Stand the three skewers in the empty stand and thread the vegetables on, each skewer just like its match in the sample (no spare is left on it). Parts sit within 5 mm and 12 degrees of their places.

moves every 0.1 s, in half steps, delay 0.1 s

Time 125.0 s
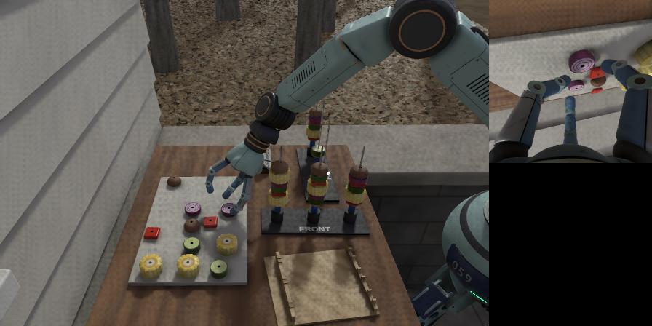C535 R484656435451585483456458421052t500492647i550529647m467519647e573543416

R501518498
R502510501
hold
R500500500
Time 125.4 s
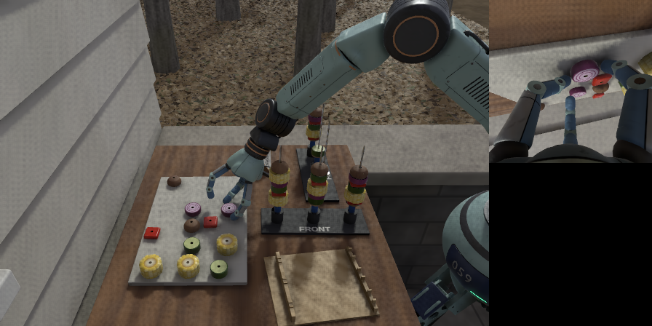C535 R484659435451585483456458421052t500492647i550529647m467519647e571545416

hold
Ri494496500
hold
Ri494497500
Ri494497500
Ri494497500
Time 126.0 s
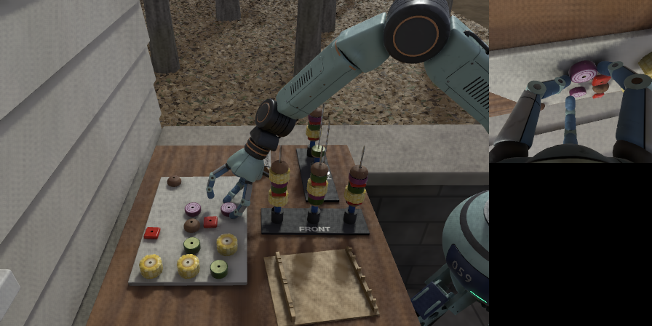C535 R484659435451585483456458421048t500492647i544525647m467519647e571545416

Ri494496500
Ri494496500
hold
hold
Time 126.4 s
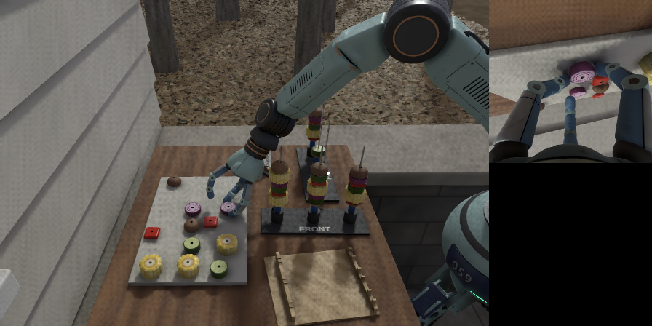C535 R484659435451585483456458421046t500491647i541524647m467519647e571545416

Rt500501499
Rt500502499
hold
hold
R500478500
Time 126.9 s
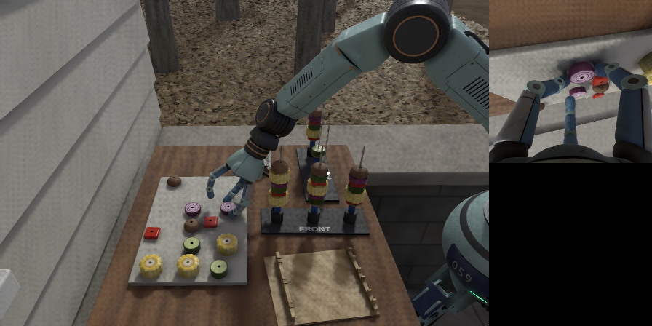C535 R484659435451585483456458421046t500491647i541524647m467519647e571545416

R502452501
R510426507
R522412517
R542406534
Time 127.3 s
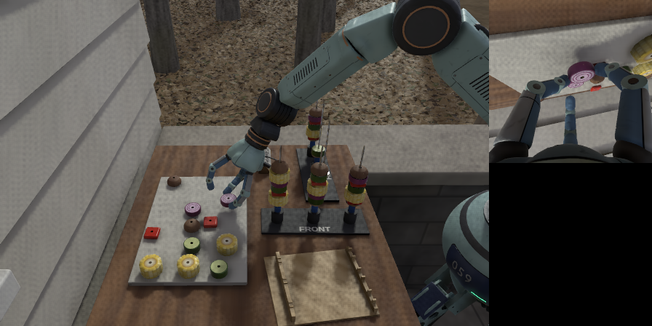C535 R485647436451585483456458421046t500491647i541524647m467519647e578537415

R559410546
R569418555
R575428561
R581432563
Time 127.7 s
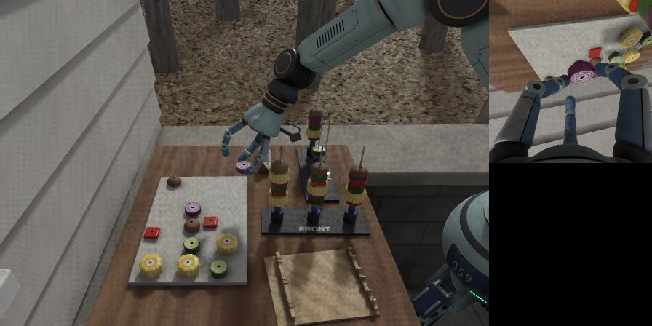C535 R496630445450585483456458421046t500491647i541524647m467519647e588528415

R586436561500502500500
R587438557500508500500
R591440558501514498500
R593442557503518499500
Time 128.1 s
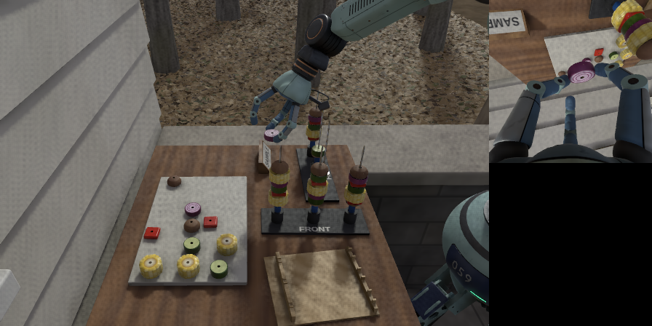C535 R517614459449585485453458423046t500491647i541524647m467519647e604519413

R593444557503522499500
R592448554503522499500
R589452551503518499500
R576464545500514500500
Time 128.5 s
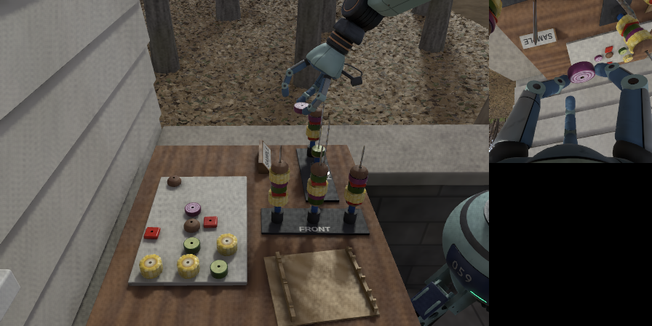C535 R534604470448585493443459429046t500491647i541524647m467519647e613514409

R558478535500510500500
R533496521
R515508511501502498500
R505508504501502498500
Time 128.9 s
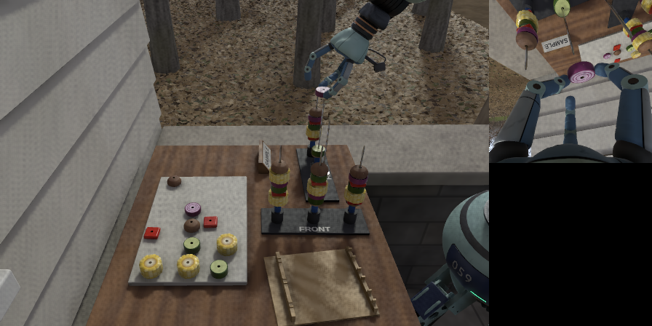C535 R547599478447585497438459433046t500491647i541524647m467519647e618513408

hold
hold
hold
R499510502
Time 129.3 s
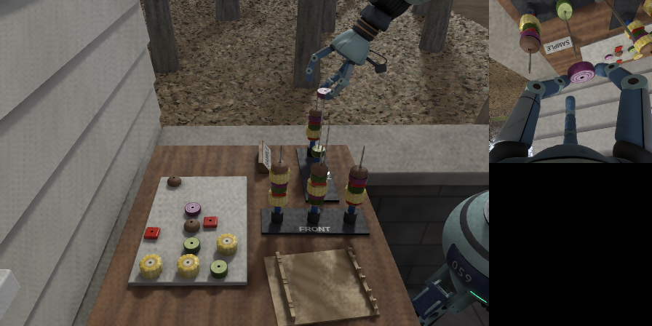C535 R548599478448585498437460434046t500491647i541524647m467519647e618512407

R499520502
R500526500
R500524500
R500520500
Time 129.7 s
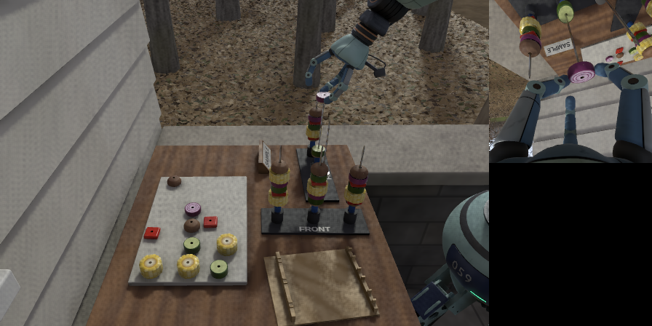C535 R548604478448585498437460434046t500491647i541524647m467519647e617513409

R500514500
R500508500
hold
hold
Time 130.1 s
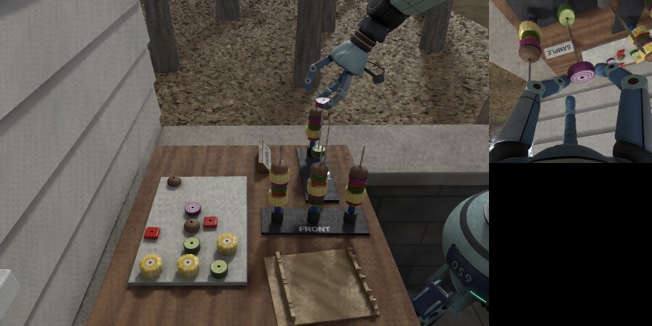C535 R548606478448585498437460434046t500491647i541524647m467519647e616513410

hold
R500520500
R499542502
R499562502
R500572500
